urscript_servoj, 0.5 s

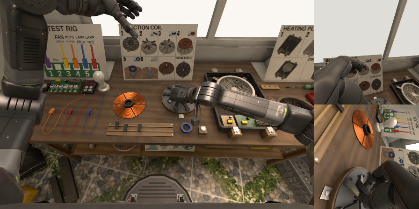R joints 61 45 -79 112 40 -48 -5, 489 -104 61, 46 -16 -87, 33 94 0, 2, tips 15 35 124, 16 60 125, 6 45 63, -10 42 56, -22 42 51. L joints 68 29 -26 113 61 -86 71, 492 59 421, 9 -73 -68, -99 1 -14, 96, tips 15 12 123, 21 -106 124, 4 -106 125, -13 -107 122, -28 -104 102. Torso joints 304. Base. Head 0 52. Camera 83 -1 586, 59 0 -81, 0 -100 0
servoj([1.0629, 0.7882, -1.3761, 1.9486, 0.6987, -0.8364, -0.0914]) # right
rq_move(248) # right
set_thumb([0.015, 0.035, 0.124]) # right
set_index([0.016, 0.060, 0.125]) # right
set_middle([0.006, 0.045, 0.063]) # right
set_ring([-0.010, 0.042, 0.056]) # right
set_little([-0.022, 0.042, 0.051]) # right
servoj([1.1873, 0.4982, -0.4561, 1.9803, 1.0574, -1.4955, 1.2348]) # left
rq_move(0) # left
set_thumb([0.015, 0.012, 0.123]) # left
set_index([0.021, -0.106, 0.124]) # left
set_middle([0.004, -0.106, 0.125]) # left
set_ring([-0.013, -0.107, 0.122]) # left
set_little([-0.028, -0.104, 0.102]) # left
set_torso([0.304])
set_base([0.000, 0.000, 0.0000])
set_head([0.0001, 0.9066])

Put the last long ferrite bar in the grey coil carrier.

servoj([1.0327, 0.7765, -1.3715, 1.9410, 0.6414, -0.8429, -0.0502]) # right
rq_move(255) # right
set_thumb([0.016, 0.046, 0.121]) # right
set_index([0.017, 0.049, 0.122]) # right
set_ring([-0.011, 0.042, 0.056]) # right
set_little([-0.021, 0.042, 0.051]) # right
